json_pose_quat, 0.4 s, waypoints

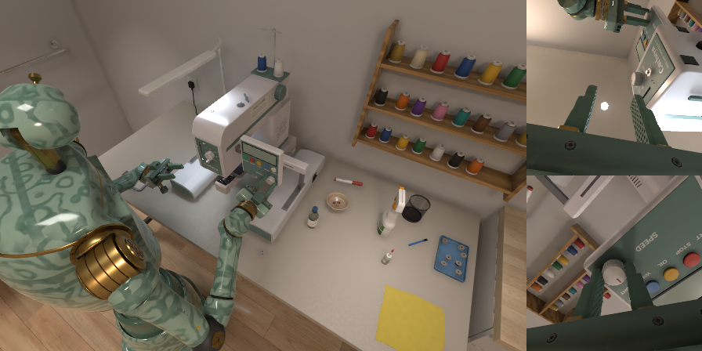R 544 -165 311, 95 31 1, -28 82 50, 28. L 327 115 288, 41 -81 43, 89 45 0, 44. Base. Camera 144 -624 1014, 42 52 -74, 77 -64 -1
{"right": {"position": [0.544, -0.165, 0.311], "rotation": [0.650, 0.071, 0.699, 0.289], "gripper": 0.028}, "left": {"position": [0.327, 0.115, 0.288], "rotation": [0.720, 0.280, 0.455, -0.444], "gripper": 0.044}, "base": [0.000, 0.000, 0.000]}

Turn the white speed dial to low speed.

{"right": {"position": [0.543, -0.164, 0.312], "rotation": [0.692, -0.057, 0.700, 0.168], "gripper": 0.024}, "left": {"position": [0.327, 0.115, 0.289]}}
